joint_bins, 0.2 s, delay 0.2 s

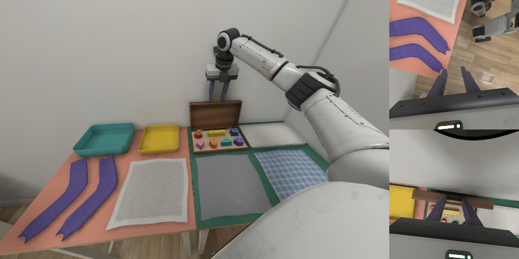R joints 92 50 -72 63 73 -97 36, 608 -451 976, 24 -11 -96, -42 -91 0, 50. L joints 95 65 -82 115 98 -101 -39, 400 300 934, 0 0 -100, -100 0 0, 44. Torso joints 292. Base. Head -31 39. Camera 143 -44 1272, 66 -40 -64, -51 -86 0

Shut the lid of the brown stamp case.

125 139 131 153 131 123 141 91 128 128 128 128 128 128 128 88 128 128 128 128 128 128
